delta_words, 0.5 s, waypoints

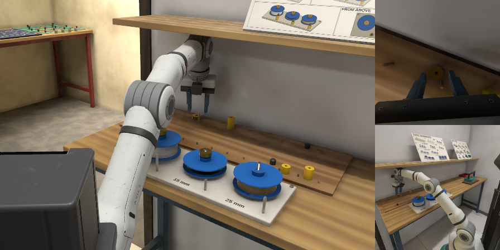R 47 394 1112, 3 97 24, 99 1 -15, 45. Base. Camera 438, 1 38 92, 100 -3 0

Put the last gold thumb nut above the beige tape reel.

R left 4 down 2 away 3 ccw 2 B500500500
